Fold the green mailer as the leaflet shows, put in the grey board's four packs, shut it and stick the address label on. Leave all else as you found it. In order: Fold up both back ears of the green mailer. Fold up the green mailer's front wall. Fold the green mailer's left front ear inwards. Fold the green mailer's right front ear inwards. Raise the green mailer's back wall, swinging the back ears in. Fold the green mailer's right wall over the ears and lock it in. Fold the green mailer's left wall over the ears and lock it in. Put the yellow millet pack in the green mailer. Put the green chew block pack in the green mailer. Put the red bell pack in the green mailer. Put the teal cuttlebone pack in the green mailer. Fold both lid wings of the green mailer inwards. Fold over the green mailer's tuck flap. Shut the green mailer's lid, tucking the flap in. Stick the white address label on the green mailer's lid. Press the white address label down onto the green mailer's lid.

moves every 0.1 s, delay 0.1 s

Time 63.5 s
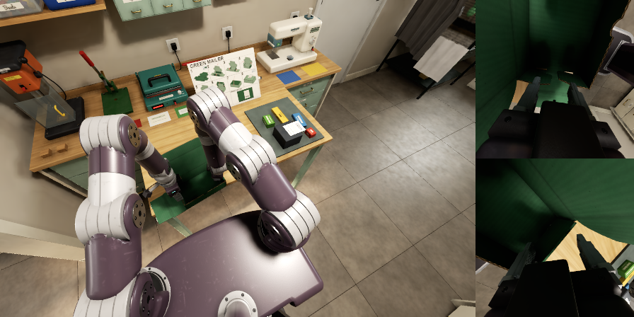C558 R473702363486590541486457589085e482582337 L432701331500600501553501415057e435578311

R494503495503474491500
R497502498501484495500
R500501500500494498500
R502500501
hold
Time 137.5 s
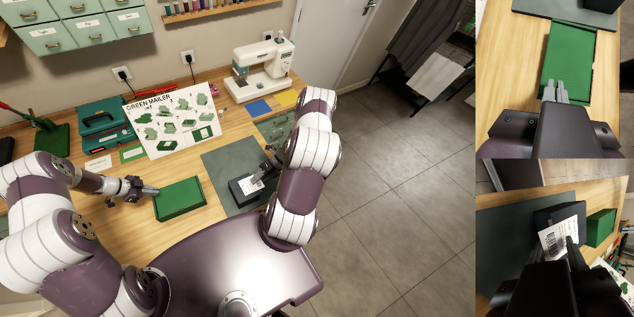C558 R521696343443577471431436466044e550585343 L412691328554581523540500409006e402583289

R497488498
R497489497500500501492
R499491499
R502494500500500500480
R503496500
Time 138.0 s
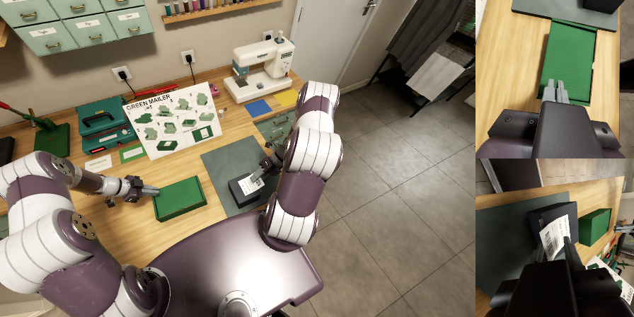C558 R521690343443577472431436466021e549579341 L412691328554581523540500409006e402583290

R502496500500500500487
R501496500
hold
hold
R500499499500500500493
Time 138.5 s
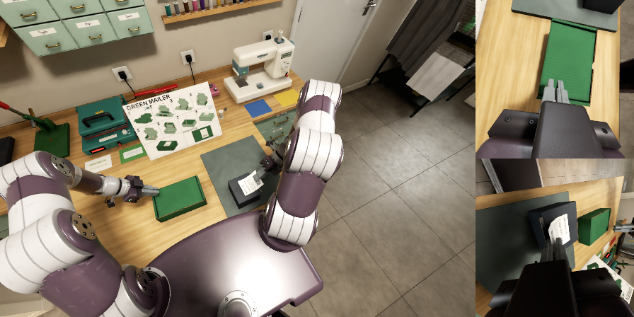C558 R521689343443577472431436466007e549578341 L412691328554581523540500409006e402583290

hold
hold
hold
R499492498
R498485497
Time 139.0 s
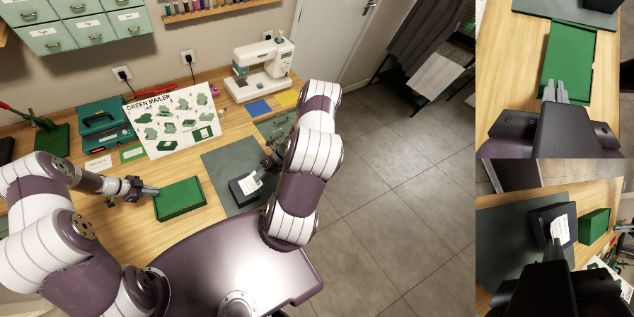C558 R521689343443577472431436466000e549578341 L412691328554581523540500409006e402583289

R496478496
R494473496
R493469496
R490470496499502501500
R471480494499513501500
